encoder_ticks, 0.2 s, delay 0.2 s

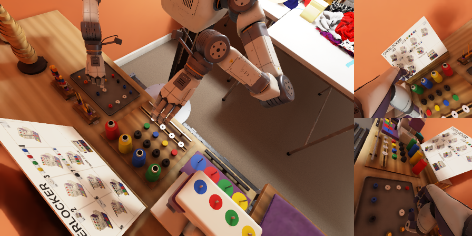R joints 40 39 -64 103 52 -52 1, 499 -79 831, 0 0 -100, 58 81 0, 14, tips 17 26 106, 17 67 107, 6 43 74, -10 41 66, -21 39 59. L joints 43 62 -30 126 55 -90 45, 500 290 1074, 0 0 -100, -100 0 0, 96, tips 15 12 123, 21 -106 124, 4 -106 125, -13 -107 122, -28 -104 102. Torso joints 745. Base. Camera 790 448 1550, -50 -19 -85, -65 73 22
2506,2494,1323,3220,2639,1452,2056,14,17,26,106,17,67,107,6,43,74,-10,41,66,-21,39,59,2541,2749,1712,3479,2670,1020,2558,96,15,12,123,21,-106,124,4,-106,125,-13,-107,122,-28,-104,102,745,0,0,2048

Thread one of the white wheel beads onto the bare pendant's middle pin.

2496,2484,1298,3158,2692,1506,1942,14,17,26,106,17,68,107,6,43,75,-10,41,66,-21,39,60,2541,2749,1712,3480,2669,1020,2559,96,15,12,123,21,-106,124,4,-106,125,-13,-107,122,-28,-104,102,745,0,0,2048
